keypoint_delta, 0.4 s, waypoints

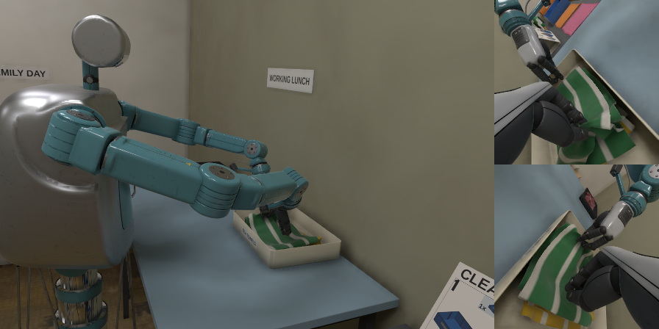R 144 473 1090, 23 97 10, -19 -5 98, 0, tips 14 40 123, 22 48 125, 4 49 125. L 84 477 1228, 3 99 14, -44 -11 89, 0, tips 12 -34 125, 21 -49 125, 2 -49 126. Base. Camera 551, 1 24 97, 100 -5 0

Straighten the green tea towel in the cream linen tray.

R500500500501500495499500504t501502500i500502500m500500500 L502497497497499505497500505t506471488i498518492m503509495 B500500500
